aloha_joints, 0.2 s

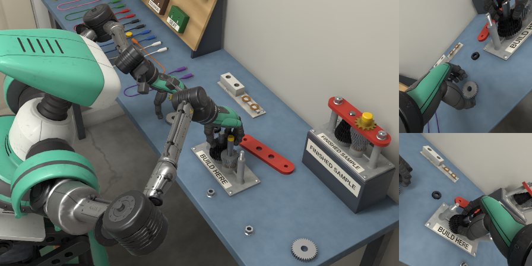R joints -17 125 71 118 94 -67 47, 566 -128 77, 2 1 -100, 95 31 2, 29, tips 15 23 124, 21 67 126, 4 68 125, -12 61 122, -27 63 109. L joints 130 45 -76 133 73 -96 81, 492 63 34, 3 -1 -100, -100 7 -3, 62, tips 15 -8 125, 21 -86 126, 4 -86 126, -12 -86 122, -28 -88 109. Torso joints 29. Base. Camera 206 -1052 1001, 23 70 -67, 95 -31 1
[2.268, 0.790, -1.327, 2.322, 1.276, -1.672, 1.420, 0.65, 0.015, -0.008, 0.125, 0.021, -0.086, 0.126, 0.004, -0.086, 0.126, -0.012, -0.086, 0.122, -0.028, -0.088, 0.109, -0.303, 2.180, 1.231, 2.061, 1.633, -1.167, 0.814, 0.31, 0.015, 0.023, 0.124, 0.021, 0.067, 0.126, 0.004, 0.068, 0.125, -0.012, 0.061, 0.122, -0.027, 0.063, 0.109, 0.029, 0.000, 0.000, 0.000]

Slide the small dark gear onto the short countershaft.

[2.244, 0.800, -1.348, 2.346, 1.238, -1.658, 1.435, 0.65, 0.015, -0.009, 0.125, 0.021, -0.085, 0.126, 0.004, -0.086, 0.126, -0.012, -0.085, 0.122, -0.028, -0.089, 0.109, -0.292, 2.192, 1.271, 2.023, 1.673, -1.208, 0.787, 0.32, 0.015, 0.022, 0.124, 0.021, 0.069, 0.126, 0.004, 0.069, 0.125, -0.012, 0.063, 0.122, -0.027, 0.064, 0.109, 0.028, 0.000, 0.000, 0.000]
